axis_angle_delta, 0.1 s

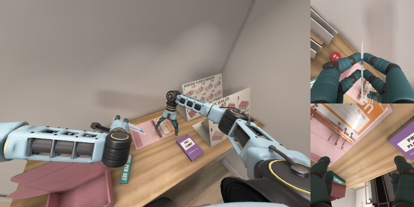R 464 -223 910, -34 28 -90, -64 -77 1, 112, tips 19 -66 131, 19 66 131, -19 66 131, -19 -66 131. L 460 39 1085, 82 6 -57, 47 -63 62, 0, tips 18 7 130, 19 -7 131, -19 -7 131, -19 7 131. Base. Camera 133 -29 1483, 69 -24 -68, -33 -94 0

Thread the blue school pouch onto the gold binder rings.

right position: -1.7 2.3 0.5; rotation: 0.12 0.57 -0.81 12.3; thumb: 0.0 0.0 -0.1; index: 0.0 0.0 0.0; middle: 0.0 0.0 0.0; ring: 0.0 0.0 0.0
left position: -0.2 -0.4 0.1; rotation: 0.39 -0.71 -0.58 1.7; thumb: 0.0 -1.1 -0.5; index: 0.0 1.7 -0.9; middle: 0.0 1.9 -1.0; ring: 0.0 -1.9 -1.0
base: 0.0 0.0 0.0
